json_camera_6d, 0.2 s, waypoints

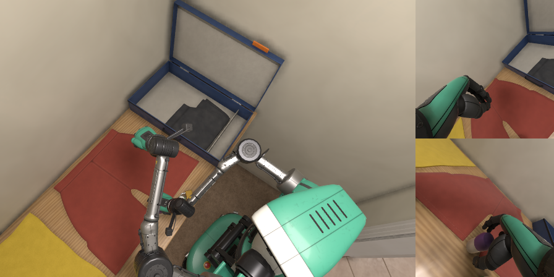R -216 320 1150, -14 43 89, -91 -41 5, 66, tips 15 6 124, 24 88 126, 6 87 125, -10 40 66, -22 39 60. L -205 24 910, -14 42 90, 66 71 -23, 0, tips 15 -42 124, 23 -51 125, 6 -50 125, -10 -41 60, -21 -41 54. Base. Camera 1265, 14 -43 -89
{"right": {"position": [-0.216, 0.320, 1.150], "rotation": [-0.385, 0.808, -0.446, -0.912, -0.406, 0.052], "gripper": 0.066, "thumb": [0.015, 0.006, 0.124], "index": [0.024, 0.088, 0.126], "middle": [0.006, 0.087, 0.125], "ring": [-0.010, 0.040, 0.066], "little": [-0.022, 0.039, 0.060]}, "left": {"position": [-0.205, 0.024, 0.910], "rotation": [0.736, -0.561, 0.378, 0.662, 0.712, -0.232], "gripper": 0.000, "thumb": [0.015, -0.042, 0.124], "index": [0.023, -0.051, 0.125], "middle": [0.006, -0.050, 0.125], "ring": [-0.010, -0.041, 0.060], "little": [-0.021, -0.041, 0.054]}, "base": [0.000, 0.000, 0.000]}

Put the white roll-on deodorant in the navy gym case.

{"right": {"position": [-0.216, 0.321, 1.150], "rotation": [-0.385, 0.808, -0.446, -0.912, -0.407, 0.051], "gripper": 0.065, "thumb": [0.015, 0.008, 0.124], "index": [0.024, 0.087, 0.126], "middle": [0.006, 0.085, 0.125], "ring": [-0.010, 0.040, 0.066], "little": [-0.021, 0.040, 0.060]}, "left": {"position": [-0.205, 0.024, 0.910], "rotation": [0.737, -0.560, 0.377, 0.661, 0.714, -0.232], "gripper": 0.001, "thumb": [0.015, -0.046, 0.123], "index": [0.023, -0.050, 0.125], "middle": [0.006, -0.048, 0.125], "ring": [-0.010, -0.041, 0.060], "little": [-0.021, -0.040, 0.055]}, "base": [0.000, 0.000, 0.000]}
